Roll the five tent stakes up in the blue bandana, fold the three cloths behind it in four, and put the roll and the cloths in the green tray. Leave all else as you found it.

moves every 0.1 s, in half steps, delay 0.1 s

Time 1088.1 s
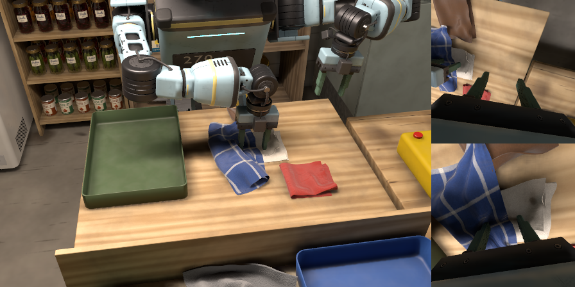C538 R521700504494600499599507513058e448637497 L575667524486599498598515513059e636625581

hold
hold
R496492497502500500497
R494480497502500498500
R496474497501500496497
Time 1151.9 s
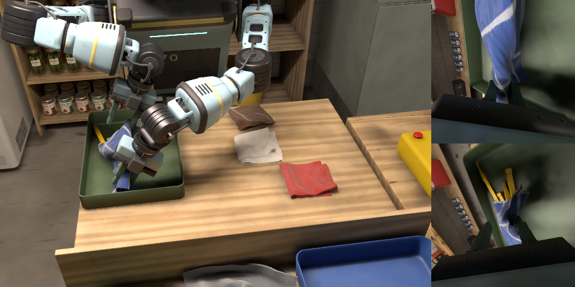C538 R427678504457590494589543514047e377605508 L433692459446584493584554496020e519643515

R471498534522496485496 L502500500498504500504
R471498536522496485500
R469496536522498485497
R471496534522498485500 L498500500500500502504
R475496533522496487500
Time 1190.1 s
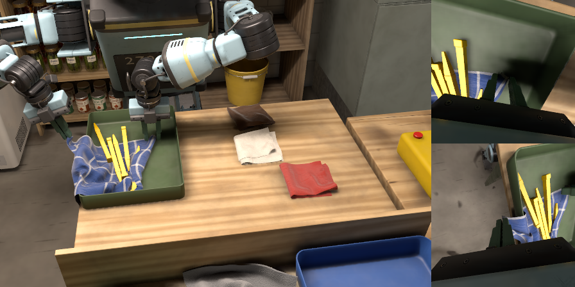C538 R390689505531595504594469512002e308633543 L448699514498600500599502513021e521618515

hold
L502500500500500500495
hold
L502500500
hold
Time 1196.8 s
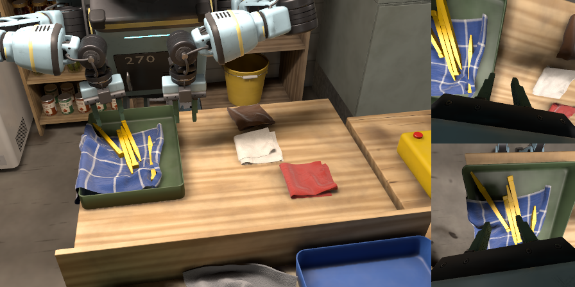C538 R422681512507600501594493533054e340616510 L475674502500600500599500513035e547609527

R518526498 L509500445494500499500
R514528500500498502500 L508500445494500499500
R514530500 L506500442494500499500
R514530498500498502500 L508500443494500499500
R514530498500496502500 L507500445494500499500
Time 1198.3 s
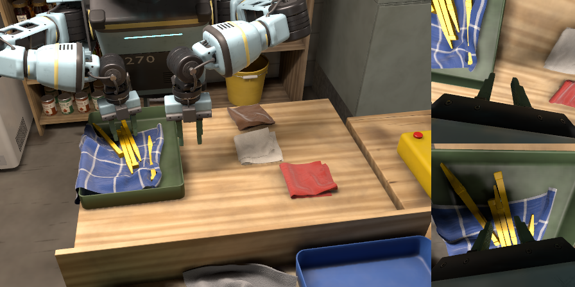C538 R429696514504600501593496536047e352623502 L479674478501600491599500513035e542611524

R501512504e504496499
R502512502e504500499 Le500494502
R500512502
R500512500 L500498500
R500512500
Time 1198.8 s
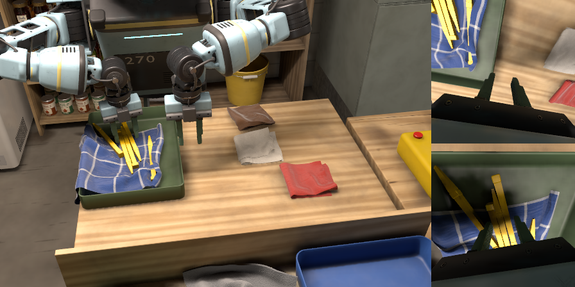C538 R429699515504600501593496536047e353624501 L479674478501600491599500513035e542611524

R500506498
R500502500
hold
hold
R500500500500500500497
hold
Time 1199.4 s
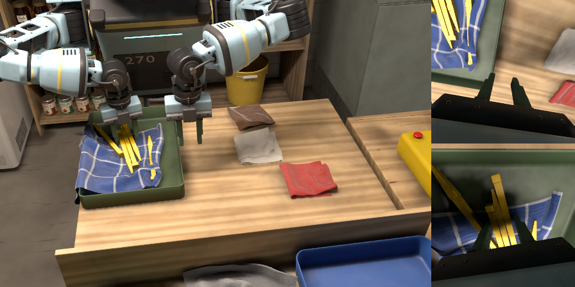C538 R429700515504600501593496536047e353625501 L479674478501600491599500513035e542611524

R500500500500500500497
hold
R500500500500500500497
hold
R500500500500500500497
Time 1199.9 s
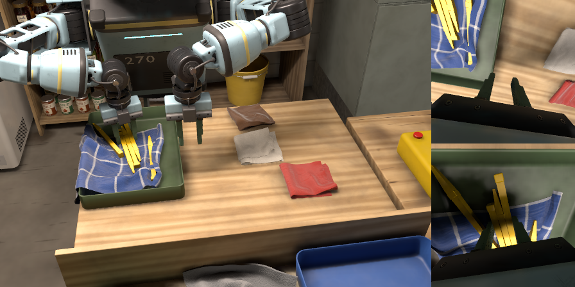C538 R429700515504600501593496536038e353625501 L479674478501600491599500513035e542611524

hold
R500500500500500500497
hold
R500500500500500500497
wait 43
R500498500
R500494498496500499500
R500490498492500497500
R501488496490500497500
R503490492492502497500
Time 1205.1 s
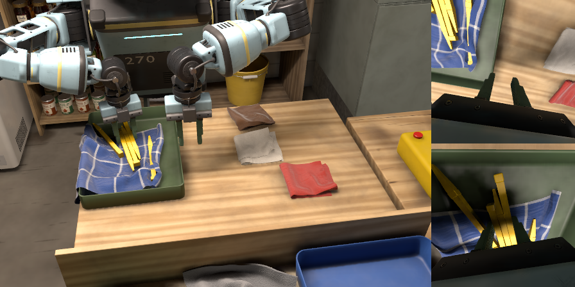C538 R429698514506600496593496536038e353624502 L479674478501600491599500513035e542611524

R506492487494506497500
R507494481496508497500
R507496479496508499500
R509496477496508499500
R509498475498510500500
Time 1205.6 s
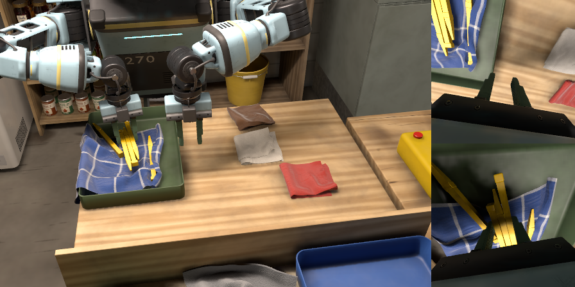C538 R431697509507599492595496530038e354623502 L479674478501600491599500513035e542611524

R507498477498510500500
R507500479500508500500
R509500481502508500500
R508502483502508500500e510496497
R506502483502508500500
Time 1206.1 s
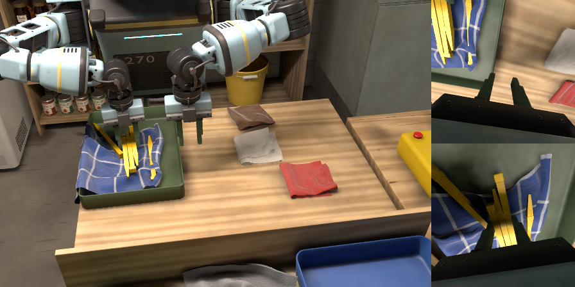C538 R433697503506600492598496522038e356623501 L479674478501600491599500513035e542611524

R504504482504508501500
R504506484504506501500
R503508490506504501500
R503510494508502501500
R503510496508500501500
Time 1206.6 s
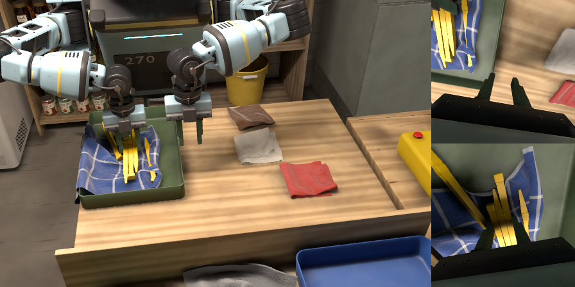C538 R434698500504600497599496516038e357625500 L479674478501600491599500513035e542611524

R500508498508500501500
R500504500
hold
R500500500
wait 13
R500498500500500500507
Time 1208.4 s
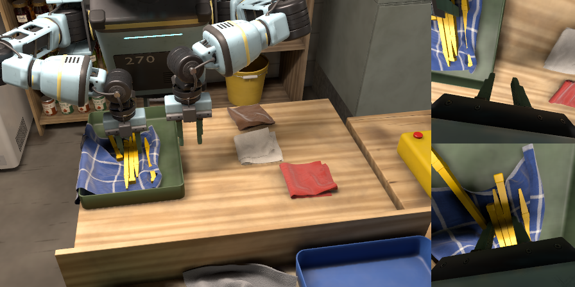C538 R434700500504600500599496516038e357626500 L479674478501600491599500513035e542611524

R500496500
R500490500500498500500
R500484500
R500478500
R500476500
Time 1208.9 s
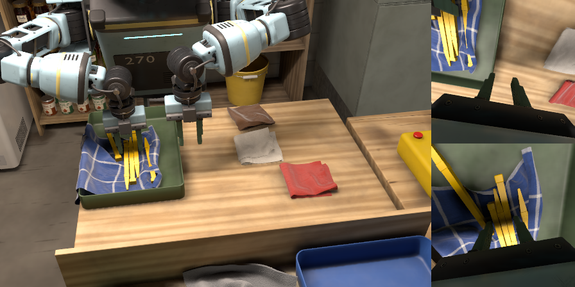C538 R434697500504600500598496517045e357625500 L479674478501600491599500513035e542611524

R496478501500498500500
R491480507500496500497
R482482514500492500500
R471486520500486500500e470484514
R464490525500484500497e461488517
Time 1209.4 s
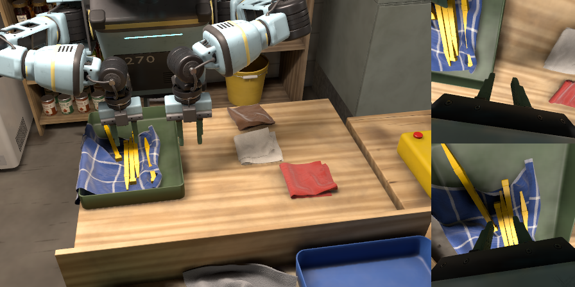C538 R430691502504600500597496524042e353621502 L479674478501600491599500513035e542611524

R460492529500484500500
R462494529500484502497
R466494528500484502500
R475500523500488500497
R481508518500492500500
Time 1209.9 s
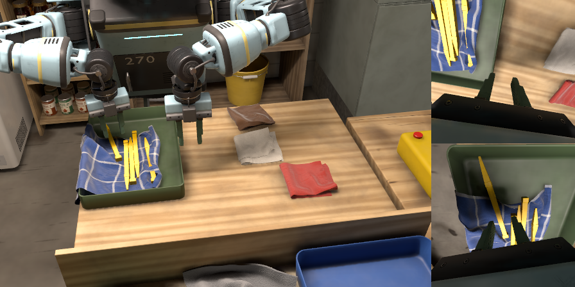C538 R421689510504600500593496537033e343621507 L479674478501600491599500513035e542611524

R486512514502494500497
R488514515502494500500
R490514515500494500500
R492512513500494500500
R495508507500496500500
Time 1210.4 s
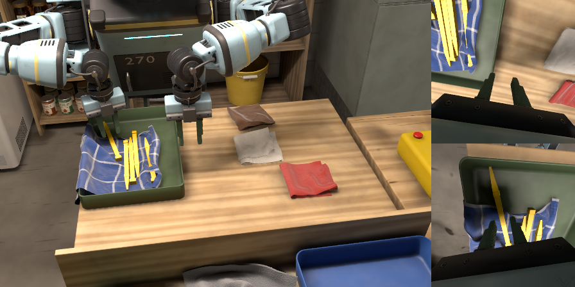C538 R418693514504600501590496542030e340623508 L479674478501600491599500513035e542611524

hold
hold
hold
R500508498
R501516496500502500497
R501520496
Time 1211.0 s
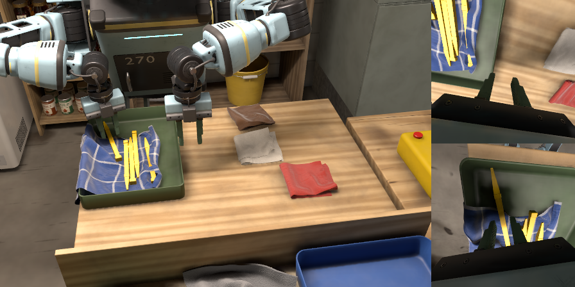C538 R418695514504600501590496542027e340624508 L479674478501600491599500513035e542611524

R503518496
R503518496500502500500
R501518496
R500512498500502500500
hold
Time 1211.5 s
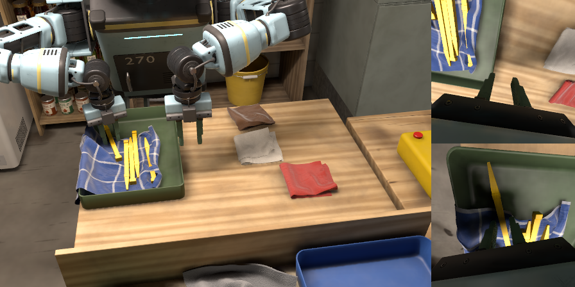C538 R418700513504600501591496541027e341627507 L479674478501600491599500513035e542611524

hold
hold
R500500500500500500496
hold
R500500500500500500496
hold
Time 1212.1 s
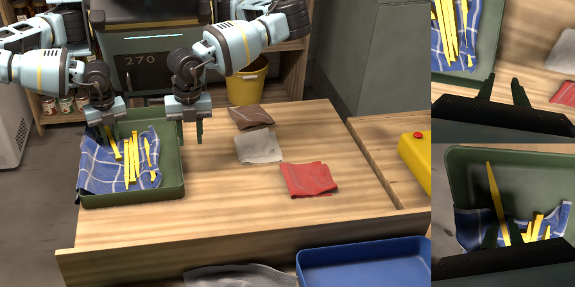C538 R418700513504600501591496541020e341627507 L479674478501600491599500513035e542611524

R500500500500500500496
hold
R500500500500500500496
hold
R500500500500500500497
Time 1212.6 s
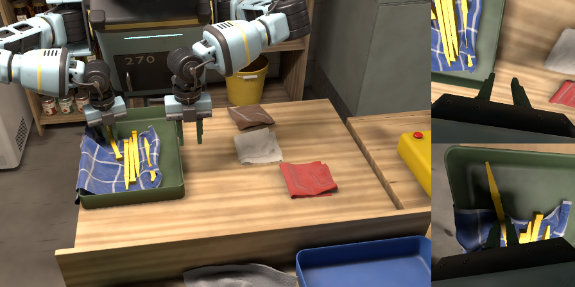C538 R418700513504600501591496541011e341627507 L479674478501600491599500513035e542611524

hold
R500500500500500500497
hold
hold
R500500500500500500497
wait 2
R500486498e502486500
R503474496e504480503
R505470493500502500500e504480503
R507474491500504500500
R512478484500506500500
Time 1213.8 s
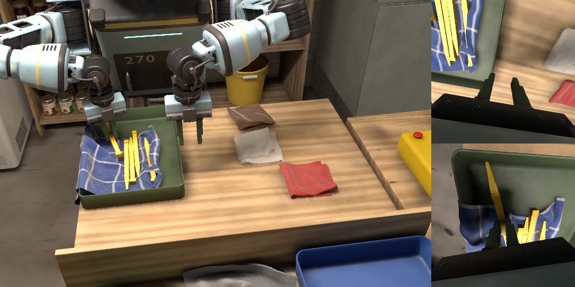C538 R419695512504600501591496540011e341624507 L479674478501600491599500513035e542611524

R517482476500508500500
R522488471500510500500
R524492469500512500500
R526492469500512500500
R526494469500510500500
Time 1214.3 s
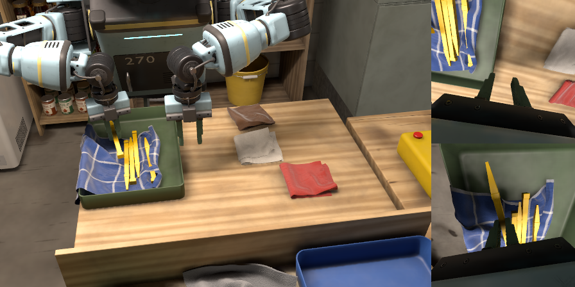C538 R423691506504600500594496533011e346622505 L479674478501600491599500513035e542611524

R524498469500510500500
R522502471500510500500
R522504471500508500500e521496491
R520506470500508500500
R520506472500510500500
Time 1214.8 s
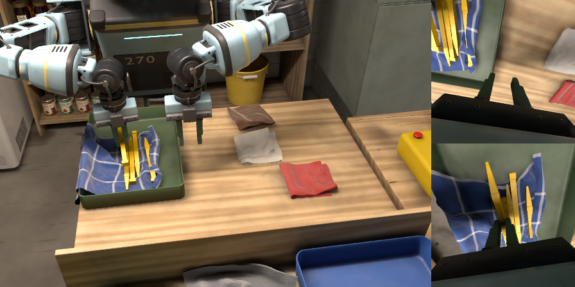C538 R430691497504600501597496524011e353622502 L479674478501600491599500513035e542611524

R517508476500508500500
R514510484500504498500
R508514489
R503516494
R502514498
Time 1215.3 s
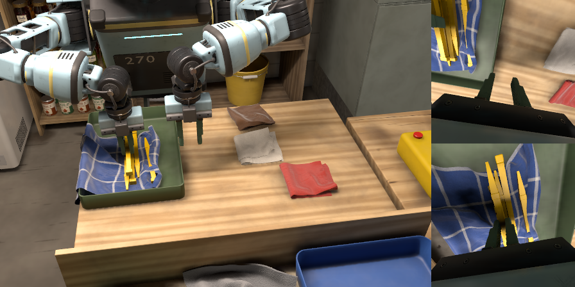C538 R434693492504600501598496518011e357623500 L479674478501600491599500513035e542611524

R502508498
R500504500
hold
hold
R500498500500500502508
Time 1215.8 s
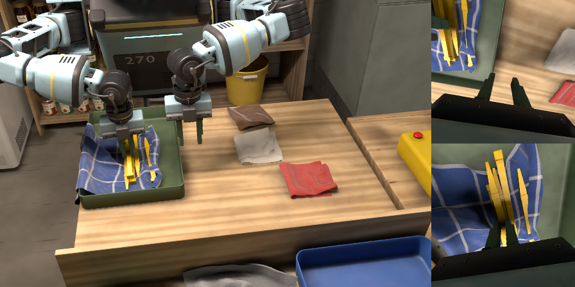C538 R434696491504600501598496519011e357625500 L479674478501600491599500513035e542611524

R500494500
R500484500
R500476502
R501472506 L498500500
R505472511500502498500 L496502497
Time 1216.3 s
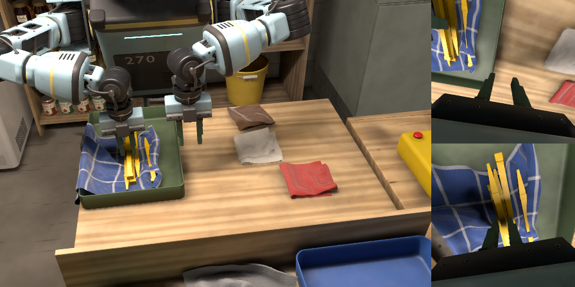C538 R434693492503600501598497519019e357623500 L479674478501600491599500513035e542611524

R509478519498504500500 L492502497
R512488530498506500505e508482501 L489504494
R517494537498508500500 L485506494
R517496539498508500507 L485506494
R519496539498508500500 L483504492498500500500
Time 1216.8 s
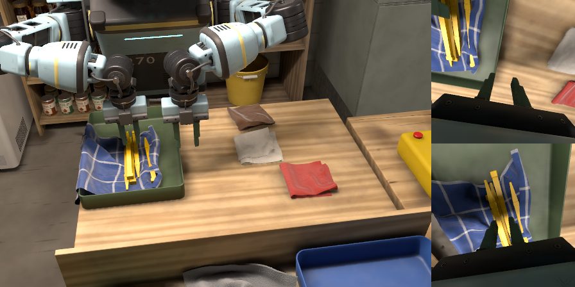C538 R437688498504600499599496514024e359619501 L476675477501600491599500513035e540612523

R519498541498508500503 L483506492
R519500541498508498500 L483508492
R517502539498508498500 L481510493e483498494
R516506532498508500500 L476516495498500502500
R514508528498506500500 L473520494498500502497
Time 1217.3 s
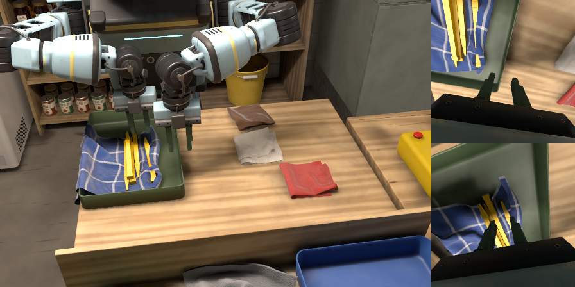C538 R442687509505600497600496507030e365617500 L472677475502600491599500513035e535613520

R512514528498506500500 L471526494
R511514526498506498500 L469524494
R511514526498508498500 L468526496500500502500
R513514526498508500500 L468524496500500502497
R513514526498506500500 L468524496
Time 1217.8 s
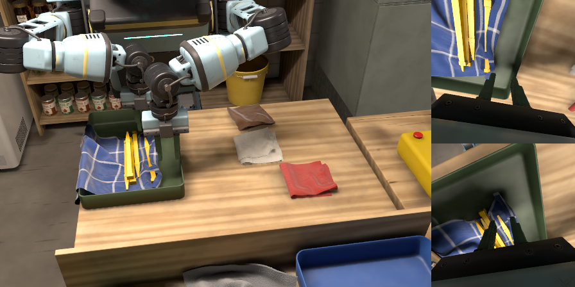C538 R445691517505600495600495499030e372618498 L463684473500599490599501513029e527617517

R511514524498506500500 L471524494
R506508513 L482516496
R501502504 L494506499
R500500500 L500500500500500502500
hold
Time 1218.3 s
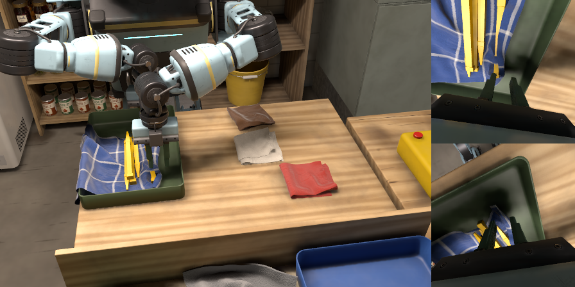C538 R447693521504600494600495496030e376618497 L458688472500599490599501513029e523620515

R500500500500500500505 L500500498500500500505
R504502501500498500500 L500504488
R508504501500494500504 L501510478502500500505
R510506501502492500500 L500514474504500501500
R510506501502492500505 L500516474504500501504e481512493
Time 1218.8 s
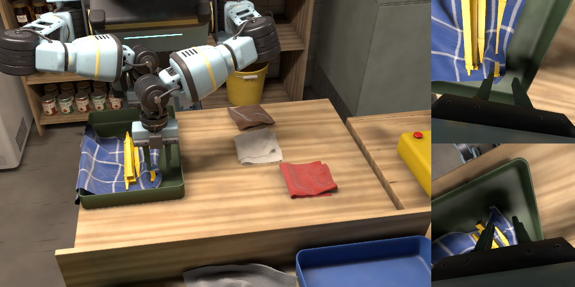C538 R448693521505600494600495498039e377619497 L458689470500600490599502513040e522621515

R508508503502492500500 L499516476
R506510503502492500500 L501516478502500500500
R504512501 L500520486
R504516501e508502499 L499522492
R502520500 L499524496
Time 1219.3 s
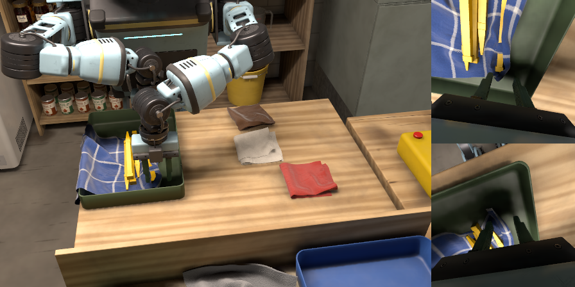C538 R450696522505600496600495504044e379621497 L458694464499600493599501513044e518626513

R500518500 L500524498
R500512500 L500516500
hold
hold
hold
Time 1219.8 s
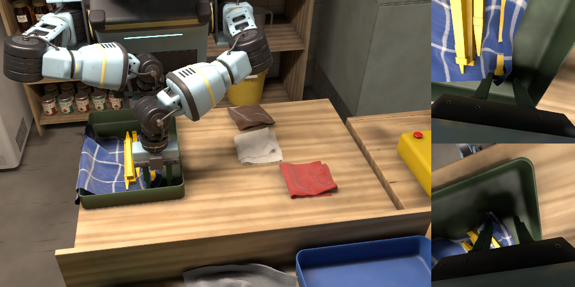C538 R450700522505600496600495504044e380622496 L458698463499600493599501513044e518628513

R502500500500500500495 L502500500500500500496
R504500501500500500491 L506500501500500500491
R506500501 L508500501
R506500501500500500495 L506500499500500500496
R504500501 L506500499
R504500501500500500496 L506500501500500500495
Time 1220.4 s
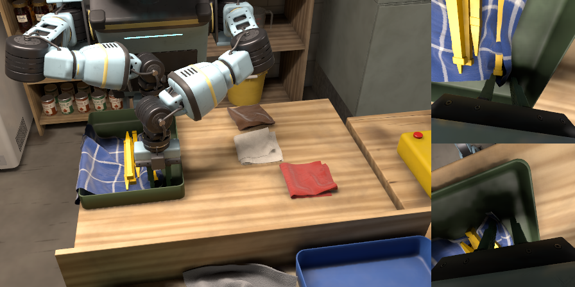C538 R452700522505600496600495504030e381622496 L459698463499600493599501513031e519628513

R506500501 L506500501
R506500501500500500495 L506498501500500500495
R504500501 L506500501
R504500501500500500496 L506500501500500500496
R506500501 L506500501
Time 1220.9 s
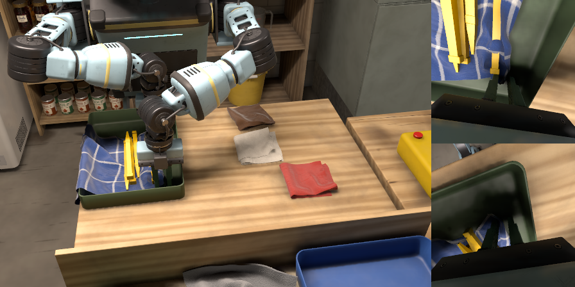C538 R453700522505600496600495504017e382622496 L461698463499600493599501513017e521628514

R506502501500500500495 L506500501500500500495
R506502501 L506500501
R504500501500500500495 L506500499500500500496
R504500501 L506500499
R504502501 L506500501500500500495
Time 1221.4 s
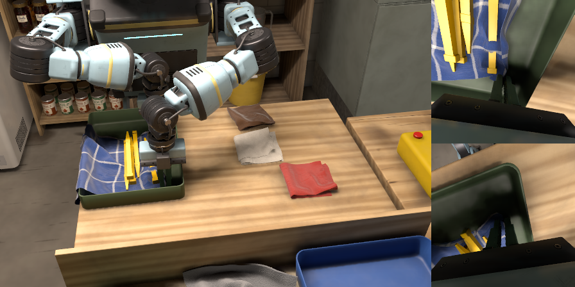C538 R454700522505600496600496504009e384622496 L462698464499600493599501513005e522628514

R506504501 L504500501
L504500501
R502502500
hold
hold
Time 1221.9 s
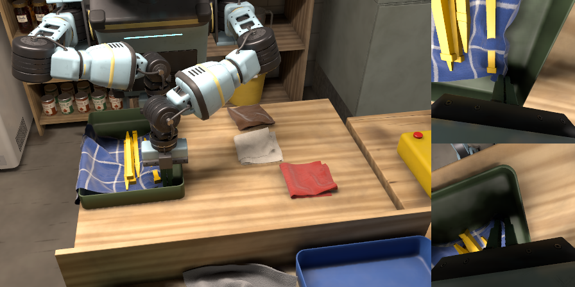C538 R455699522505600496600496504009e385623496 L463698464499600493599501513001e523628514

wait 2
R498496500 L498492500
R496488499 L498484500
R496484501 L496482499e496484501
R496482501500500500495 L496482499
R496480501 L496482499
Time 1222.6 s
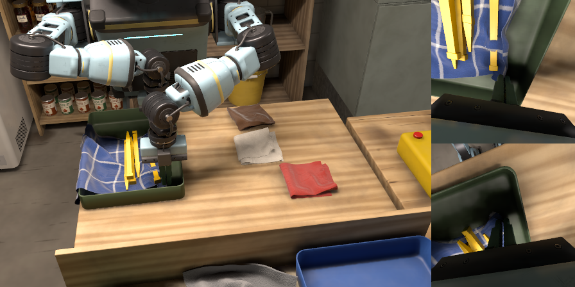C538 R455697523505600496600496504005e384621497 L463695464499600493599501513001e523626514

R496482501 L498482500
R496490501 L498490500
hold
hold
hold
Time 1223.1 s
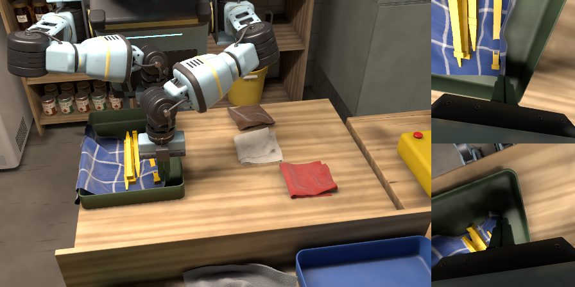C538 R454694523505600496600496505002e382619497 L462692464499600493599501513001e522624514

hold
R494488499502498500500 L496490499
R486478498504496501500 L490478499
R482474498504496501500 L488472498
R482476498504496501500 L488474498
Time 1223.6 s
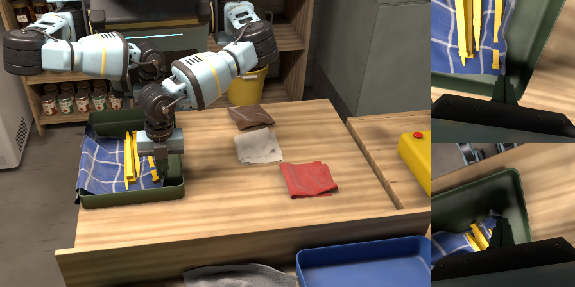C538 R452691522505600497600496506002e380618497 L461689463499600493599502513001e521623514

R482476498504496501500 L488476498
R482476500504494501500 L486478498
R480478497504496499500e469488506 L482480498
R476482497504500497500e463492507 L478482497
R474486497503500496500e459498507 L476484497498500500500
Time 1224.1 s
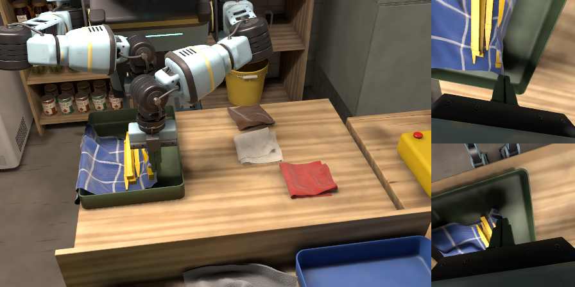C538 R447684522506600501599494510002e373616498 L457683463499600493599501513001e518620514

R474488497503500494500e458502509 L474486497
R474486497503500494500e456500510 L474486497498500500500
R474488497503500494500e454504510 L474488497
R474496497503500494500e456508510 L476496497498500500500
R474502497505500493500e454512512 L474500497
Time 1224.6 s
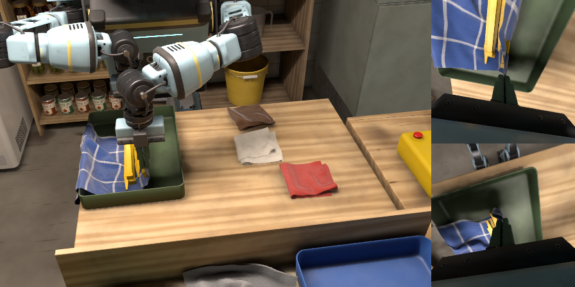C538 R439681520511599504599488509002e358616501 L449679462500600491599501513001e510619514

R474506498505500491500 L474506497496500499500
R474506497503500490500 L474508497
R474508497503500492500 L474508498498500500500
R476508497503500492500 L476508499498500500500
R478512497505502491500 L478512497
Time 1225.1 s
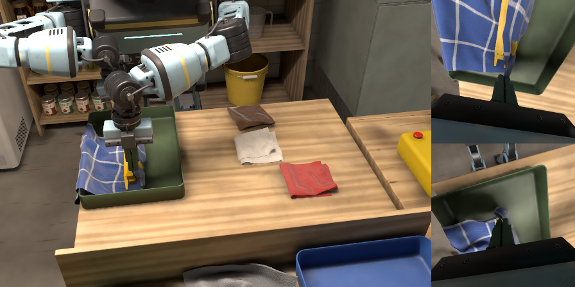C538 R432683520519598507598480509002e346621506 L442681461500599489599501513001e503621514

R480514497505502491500 L478514497498500500500
R480516497503500492500 L480514497
R480516499503500492500 L482516498496500499500e482504502
R482516498505500491500 L482516498e484502502
R482516498505500491500 L482514498498500502500
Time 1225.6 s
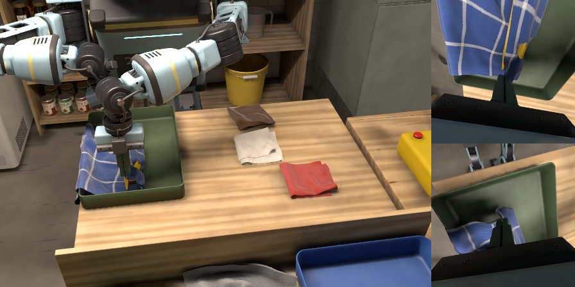C538 R427687519528595511596471507002e335627511 L437685460500599487599501513001e498623514

R484518498503502492500 L486516498498500500500
R488518498503502494500 L488518498498500500500
R490516499503500494500 L488518498
R490516499503500494500 L490516499498500500500
R490518499503500494500 L492516499
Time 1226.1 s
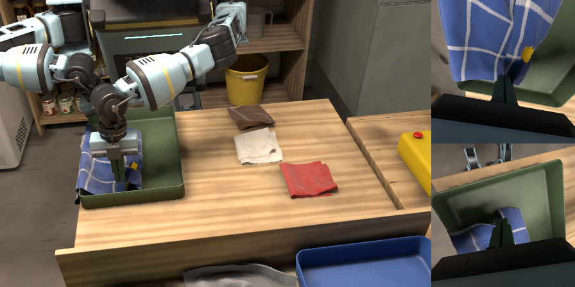C538 R424691519533593513594466505002e329631515 L434689460500599486599502513001e495625514

R492516499503500494500 L492516499498500500500
R496510499 L494510499
hold
hold
hold
hold
